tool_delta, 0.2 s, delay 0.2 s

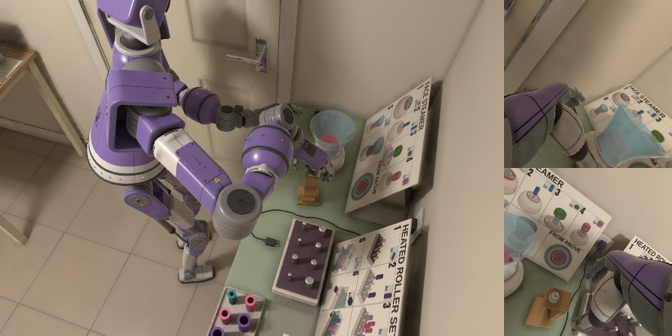R 149 954 645, 0 100 0, 93 0 -38, 70, tips 15 4 124, 24 89 125, 6 90 125, -10 41 66. L 112 1028 890, 85 20 -49, -50 0 -86, 96, tips 15 22 118, 21 -117 118, 4 -117 119, -12 -117 116. Base. Camera 1156, -2 82 57, 100 2 0

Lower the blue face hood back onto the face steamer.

done
